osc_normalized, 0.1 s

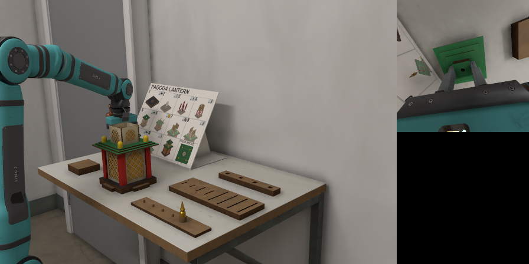R 536 366 56, 0 -1 -100, -100 -8 0, 35. Camera 22 -1142 502, 48 84 -25, 87 -50 -2

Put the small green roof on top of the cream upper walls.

[0.000, 0.001, 0.044, 0.000, 0.000, 0.000, 0.98]
